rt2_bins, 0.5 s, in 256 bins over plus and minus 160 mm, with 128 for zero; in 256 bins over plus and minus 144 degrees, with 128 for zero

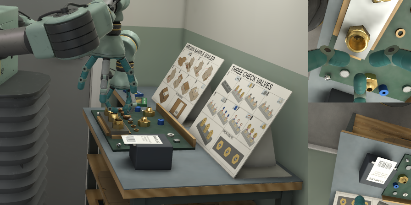R 403 -135 256, 0 0 -100, 0 100 0, 142, tips 0 -82 147, 71 41 147, -71 41 147. L 434 243 90, 0 0 -100, 35 94 0, 28, tips 0 22 132, 19 -11 133, -19 -11 133. Base. Camera 501 -1452 572, 2 97 -25, 100 0 7

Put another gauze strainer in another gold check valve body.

0 128 127 128 128 128 128 0 128 128 128 128 128 128 128 128 128 145 77 103 128 128 128 204 128 128 128 128 128 128 128 128 128 128 128 128
